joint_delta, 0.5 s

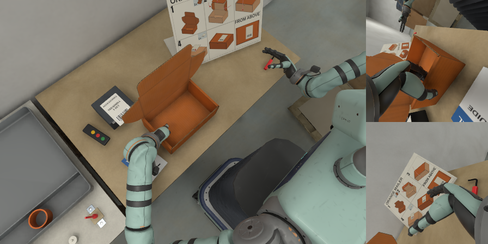R joints 12 95 -53 142 101 78 31, 415 -303 151, 77 63 13, 64 -72 -28, 81, tips 13 -10 103, 18 89 104, 3 90 105. L joints 36 57 -21 114 103 -80 -31, 487 197 68, 34 0 -94, 0 100 0, 27, tips 13 -20 105, 18 -59 106, 4 -59 105. Torso joints 187. Base. Camera 284 319 858, 21 -27 -94, -69 -73 5

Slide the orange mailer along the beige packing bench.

Rt500500500 L500500500500500500500480t500490500i500514499m500510500 B500500500
